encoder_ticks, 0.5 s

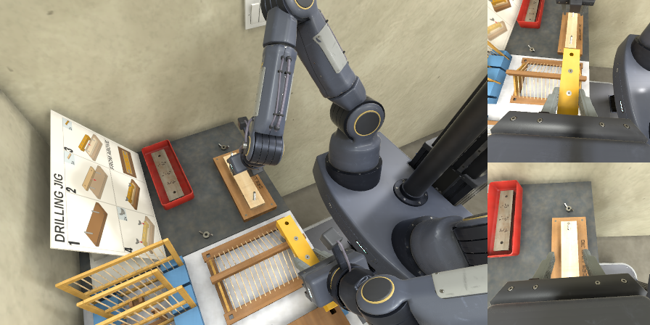R joints 15 30 32 123 -69 76 -31, 369 -276 907, 1 -53 -85, -100 -5 2, 55. L joints -11 17 -4 121 30 43 75, 367 56 964, 0 -63 -78, -100 0 0, 36. Torso joints 490. Base. Camera 562 177 1530, -25 -57 -78, -91 42 -2
2223,2385,2409,3444,1262,2909,1695,55,1924,2245,2003,3425,2385,2539,2900,36,490,0,0,2048

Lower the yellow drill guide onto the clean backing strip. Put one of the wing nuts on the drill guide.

2622,2226,2424,3350,1503,2631,913,40,1786,2372,2062,3386,2434,2394,3014,26,490,0,0,2048
